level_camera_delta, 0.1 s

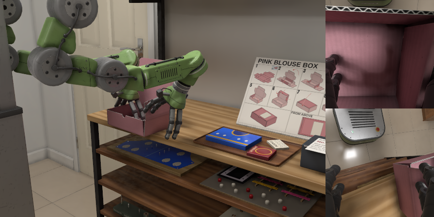R -16 412 1250, -47 87 17, -53 -43 73, 126, tips 18 -74 146, 18 74 146, -18 73 147, -18 -74 147. L -153 469 1484, -4 100 3, -72 -5 69, 126, tips 19 74 147, 18 -75 146, -18 -76 146, -18 74 146. Base. Camera 1266, 0 28 96, 100 1 0

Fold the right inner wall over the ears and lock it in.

R501501501500500500500t500499500i500500500m500500500r500500500 L493515500504499507492t500498501i500517505m500521506r500500501 B500500500
